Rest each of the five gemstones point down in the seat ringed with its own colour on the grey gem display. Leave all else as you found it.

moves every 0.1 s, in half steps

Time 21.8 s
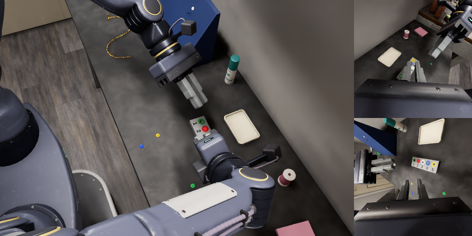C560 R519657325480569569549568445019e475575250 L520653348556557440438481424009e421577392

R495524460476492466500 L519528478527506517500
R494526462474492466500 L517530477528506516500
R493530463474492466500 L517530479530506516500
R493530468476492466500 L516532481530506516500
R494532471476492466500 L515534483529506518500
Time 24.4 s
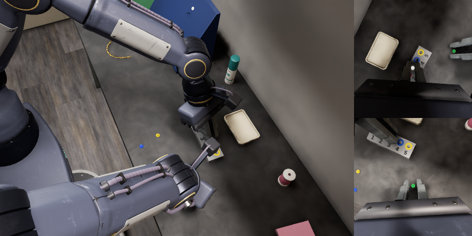C560 R517680312524592532580500440019e464568256 L527676340527593474432500427009e444581359

hold
hold
R500502500
R500500500500500500497
R500496500503502504500 L497492501497498496500
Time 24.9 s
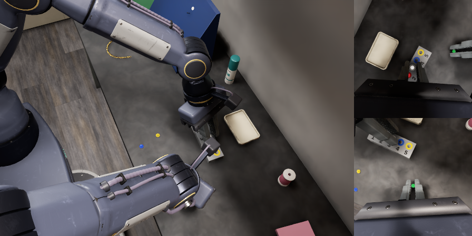C560 R517680312524592532580501440009e464568256 L527676340527593474432500427017e444581359

R500490500506504510500 L497484501492498494500
R501476503514506518500 L496472505485498490500
R501466507518506526500 L493464506477496487500
R500458513523506531500 L488458507472494484500
R501456521527508537500 L485454513469492481500
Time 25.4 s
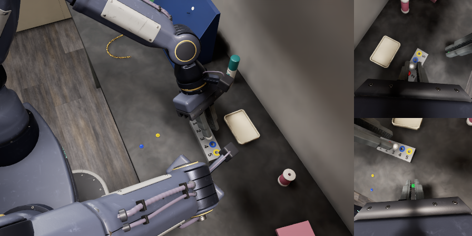C560 R517673314509590544574523437009e466570250 L526669341537584461434494425017e438578369

R502456528528510538500 L482454516467492480500
R504458533528510538500 L481454517467494480500
R503460535527508537500 L478458518469494481500
R504462537527508537500 L476460522469494481500
R503464539528508535500 L474462521468494483500
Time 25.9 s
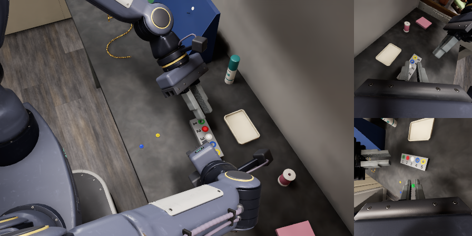C560 R519662322484574565554562443009e474574250 L521657346554562443437484424017e425577389

R503466541527510537500 L475462519467494482500
R502466543527510537500 L476464517467494480500
R502468543527508537500 L476468517469494481500
R499470544528508538500 L477470516469492481500
R499472544528510538500 L481472513469492481500
